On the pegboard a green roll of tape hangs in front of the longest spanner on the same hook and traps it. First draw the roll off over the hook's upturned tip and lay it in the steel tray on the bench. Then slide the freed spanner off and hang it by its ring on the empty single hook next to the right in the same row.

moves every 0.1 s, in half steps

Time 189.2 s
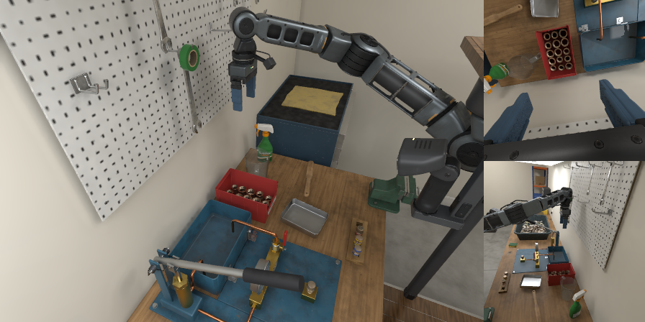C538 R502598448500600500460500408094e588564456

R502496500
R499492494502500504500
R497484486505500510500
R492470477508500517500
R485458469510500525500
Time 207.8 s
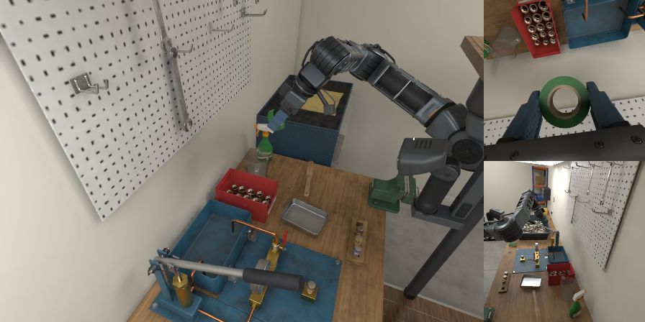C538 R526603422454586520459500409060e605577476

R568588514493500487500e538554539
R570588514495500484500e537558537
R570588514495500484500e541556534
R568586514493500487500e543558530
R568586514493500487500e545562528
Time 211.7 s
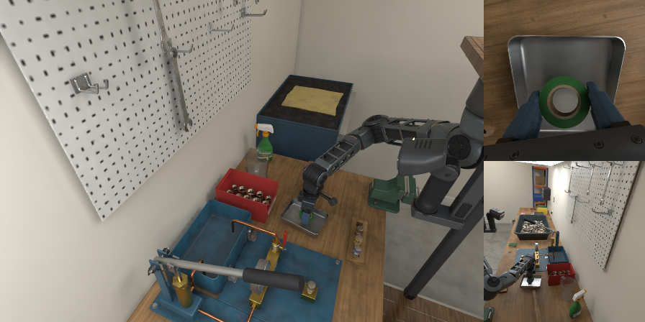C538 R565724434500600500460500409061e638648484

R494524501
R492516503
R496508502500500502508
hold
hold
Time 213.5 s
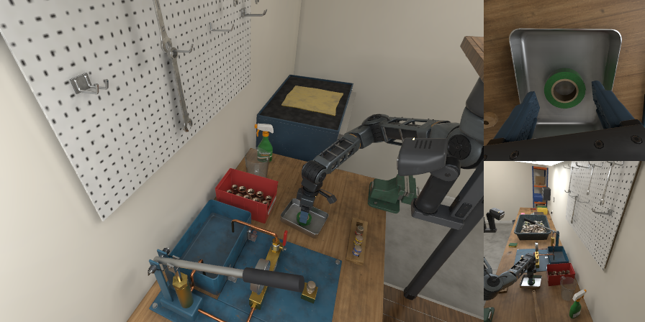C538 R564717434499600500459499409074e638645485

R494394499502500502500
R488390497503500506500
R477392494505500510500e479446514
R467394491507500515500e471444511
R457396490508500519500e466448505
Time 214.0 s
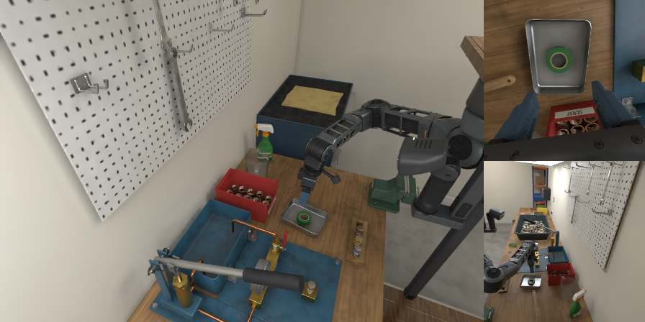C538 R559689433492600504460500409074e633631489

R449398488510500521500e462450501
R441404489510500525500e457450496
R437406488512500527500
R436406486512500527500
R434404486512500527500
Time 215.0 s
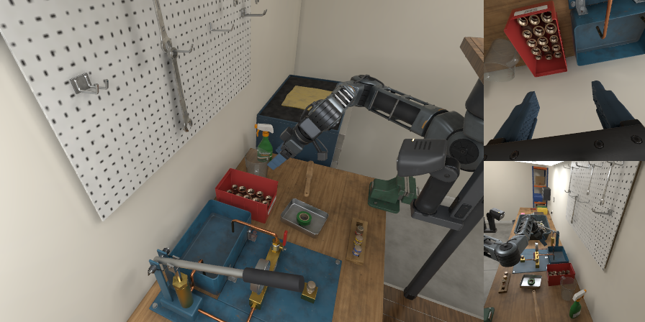C538 R525637427446581523460499408074e610604484

R439404487512500527500e468446481
R439402487512500527500e468454479
R438402485512500527500e465456473
R440402485513500529500e469456473
R440398485513500529500e471456472
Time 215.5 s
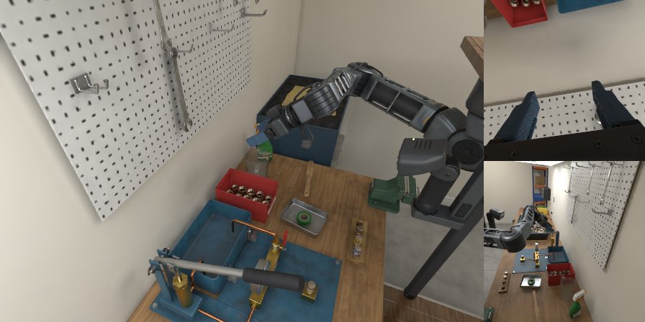C538 R508611423428562532460500409074e601591477

R440400485513500529500e471460470
R438400485513500529500e473460470
R440398485513500529500e473462468
R442400485512500527500e475464468
R442400483512498527500e475468466
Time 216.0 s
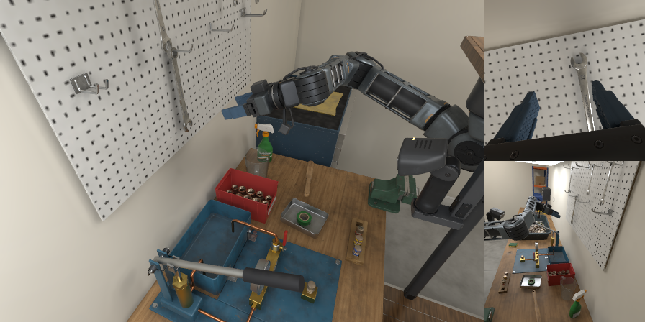C538 R491585419415537538459500409074e593579468

R438400485513498529500e473474464
R435406492511500529500e473478464
R426422503510500527500e471486464
R413440516510500523500e469500467
R412466526508500519500e469514471
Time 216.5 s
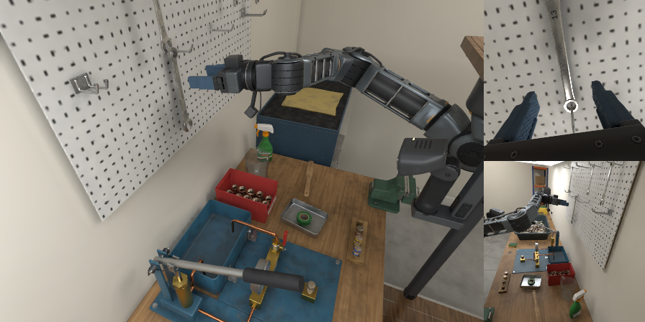C538 R470563419409512540459500409074e585574458

R416484532507500515500e472520474
R432494530e476520478
R454498524502498504500e480516484
R475500514e491510493
R493500507
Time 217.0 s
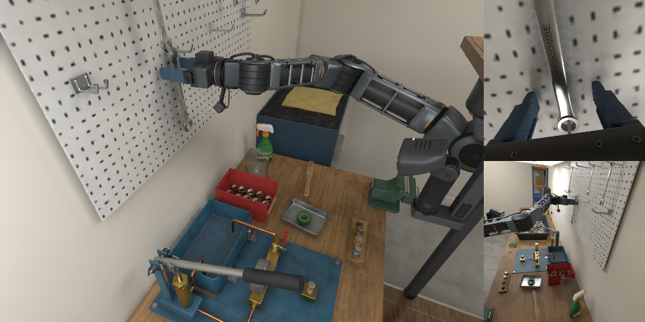C538 R454561426408504540460500408074e580578453

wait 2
R502498500
R502498500500500500460
R502498500500500500460
R504496500500500500460
hold
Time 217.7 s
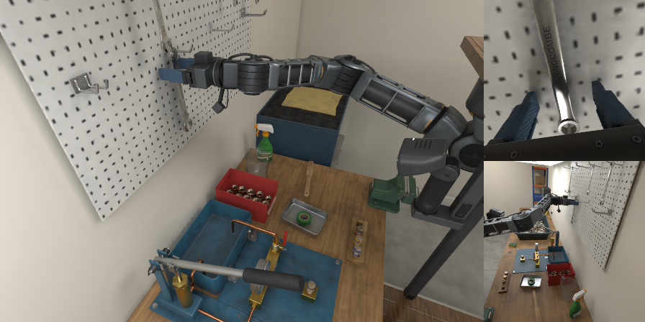C538 R453561426408504540460500408074e579578453

hold
R502496500500500500460
R502496500500500500460
R504496500500500500460
R504496500500500500462
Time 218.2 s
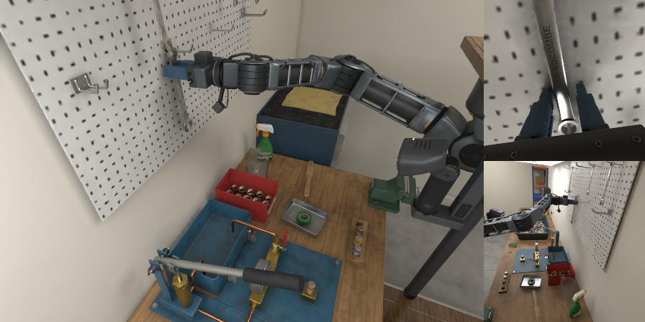C538 R453561426408504540460500408029e579578453

hold
hold
hold
R504494498
R512488495500502500500
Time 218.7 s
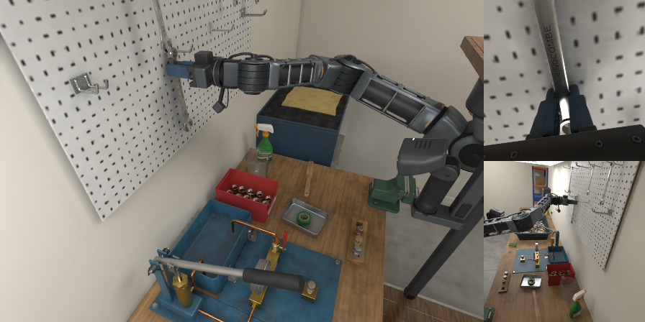C538 R454561426408504540460500408017e580578453

R521482492
R531484489
R537490489498500500500e513488513
R537492487495500494500
R535494487495500486500
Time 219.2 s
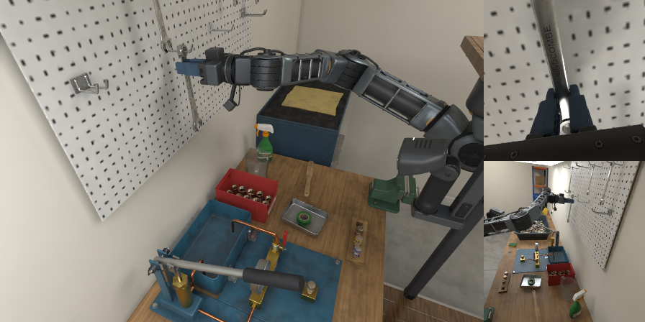C538 R462559423409508540460499409017e582575455

R531496487490500477500
R529496487487500469500
R527494488485500465500
R525492490485500465500
R523490490485500465500e483492471
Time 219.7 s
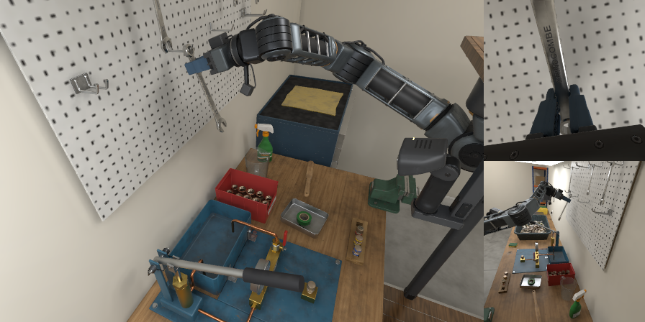C538 R469558420416540537460500409017e583568452

R521490490485500465500
R519490492485500465500
R521484492485502467500
R519482492487502471500
R517480492490500477500
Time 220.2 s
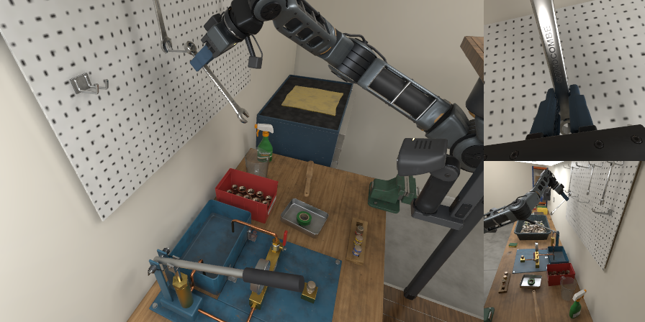C538 R473556417433568530459500409017e578564442

R518474494493500487500
R518470494
R522468494
R526466498
R540468517
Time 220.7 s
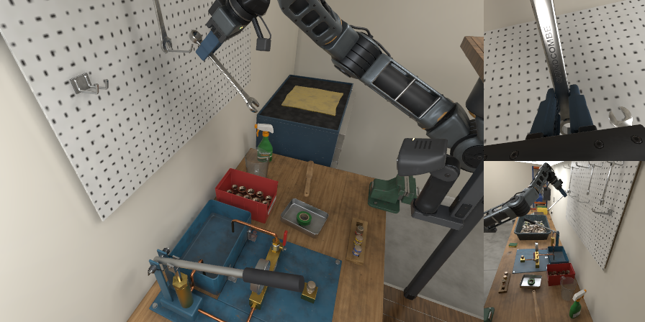C538 R478549416435571528459499409017e579559439

R552472542e534488545
R555482571e544496564
R550492592e546508570
R547498602e549516572
R547496602e550516566
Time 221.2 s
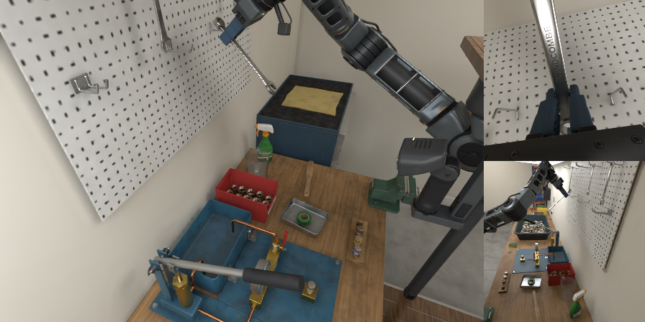C538 R492547438435570528459499409017e591559455

R549496600e552516562
R547498598e549518556
R539500597e546518548
R530506588
R514510567
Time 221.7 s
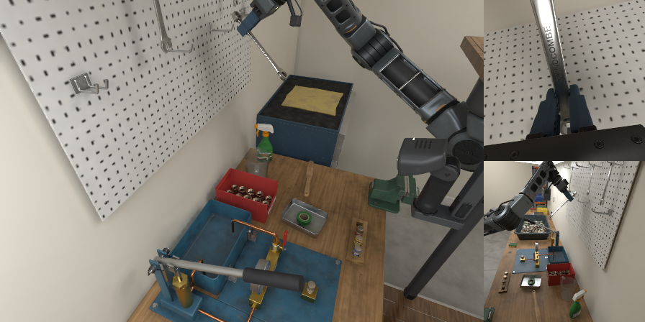C538 R501548464435570528459499409017e604564470

R500510542
R498506518
hold
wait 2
R502496498
hold
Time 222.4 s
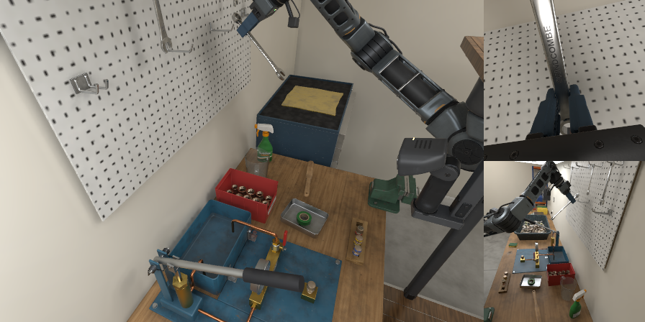C538 R501550468435570529459499409017e605566472

R500500498
R496508498500498498500
R490516501
R488522503
R488522505502500504500
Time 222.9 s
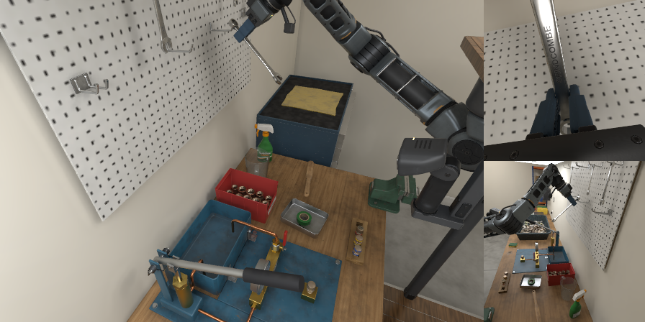C538 R498555469435571528460500408017e603569472

R488518505505500510500
R490512505508500517500e516530523
R488510505510500527500e525538530
R487506507515500533500
R484504505515500535500
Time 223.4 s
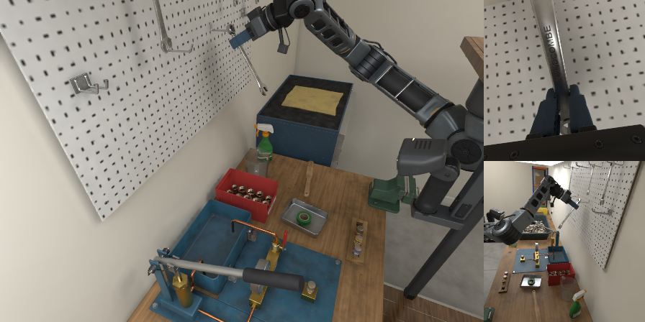C538 R494558471421551535460500409017e608578479

R484502505515500535500
R485502507515500535500
R483498508515498533500
R479496508515498533500e505552512
R479496508513500533500e503550508
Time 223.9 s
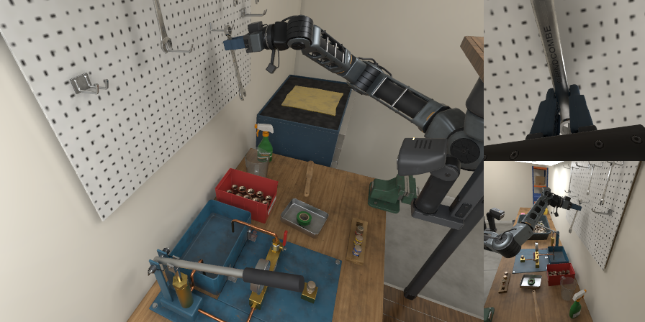C538 R488559474410518539460500408017e611593483

R480496506513500529500
R484500505508500519500
R488504503503500510500
R494504503
R500502500
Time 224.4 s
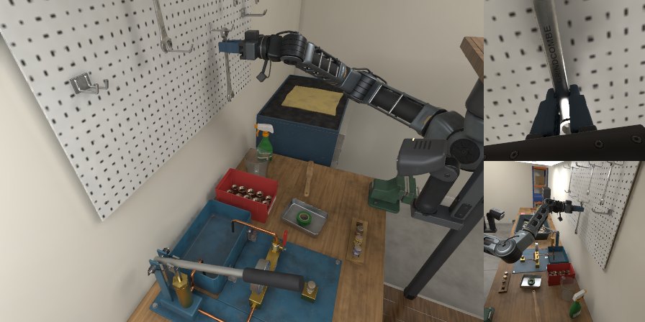C538 R484561475409505540460500408017e610602484

hold
hold
R502498498502500500524
hold
hold
hold
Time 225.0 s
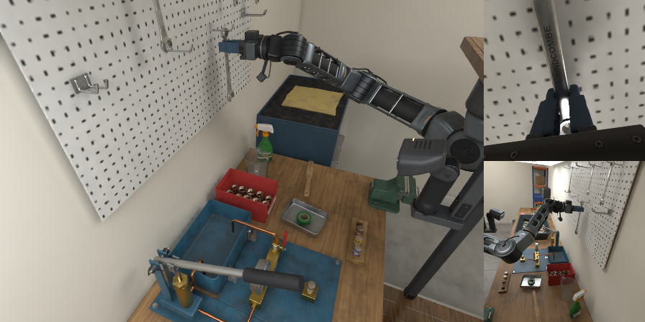C538 R484561475409505540460500408018e610602484

hold
hold
hold
hold
R512496495
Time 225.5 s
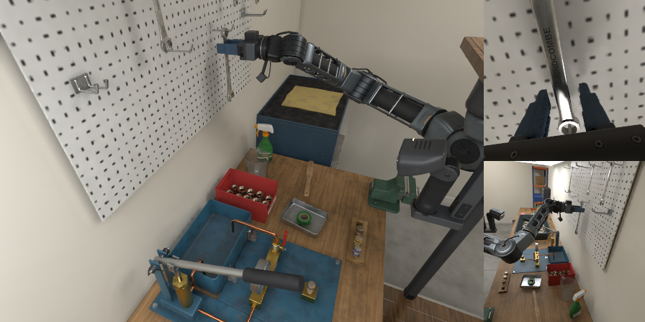C538 R484561475409505540460500408041e610602484

R525496490
R546496480e523504512
R570496470e538502519
R581496465
R583496463e542502518
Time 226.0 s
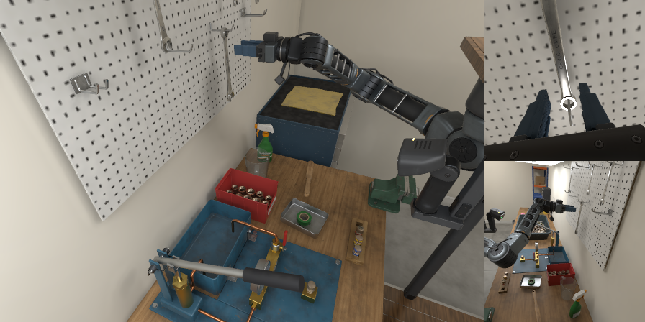C538 R500561468408504540460500408041e617603487

R571498468e535502515
R552496477e525500510
R529498487
R513498493
hold
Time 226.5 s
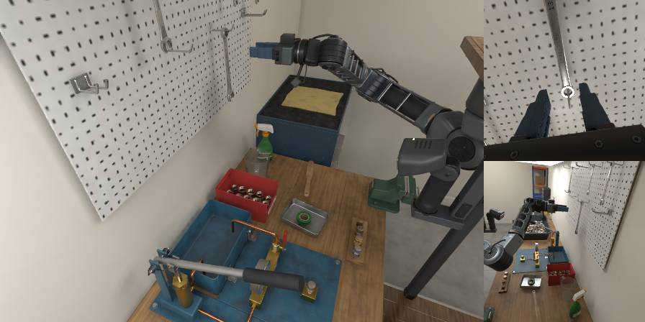C538 R509561464409505540460500408041e623603490

hold
hold
hold
hold
hold
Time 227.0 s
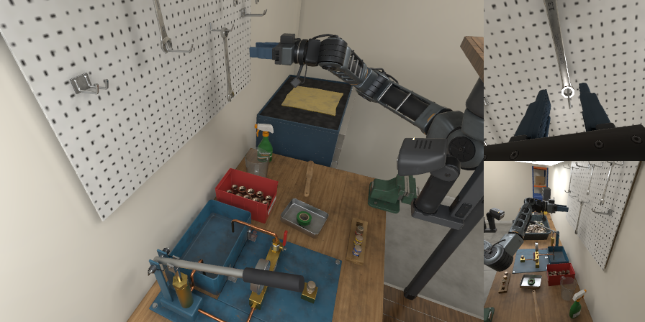C538 R509561464409505540460500408041e623603490

hold
hold
hold
hold
hold
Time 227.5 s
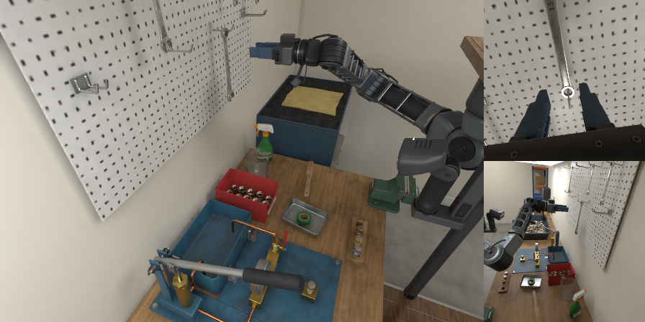C538 R509561464409505540460500408041e623603490

done
